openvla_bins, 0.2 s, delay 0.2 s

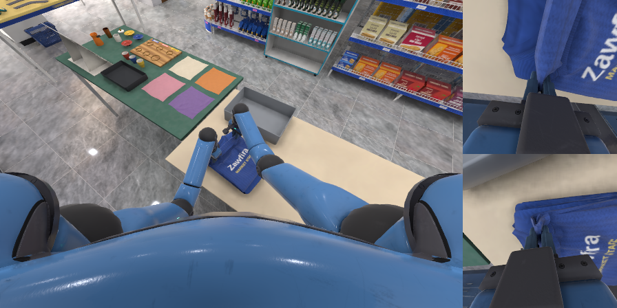R 26 -111 931, -8 41 91, 78 59 -20, 12. L -100 28 856, 0 47 88, 79 54 -29, 13. Base. Head 0 62. Camera 850, 0 -47 -88

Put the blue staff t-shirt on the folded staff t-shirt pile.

128 128 128 128 127 128 17 128 128 128 128 128 128 21 128 128 128 128 128
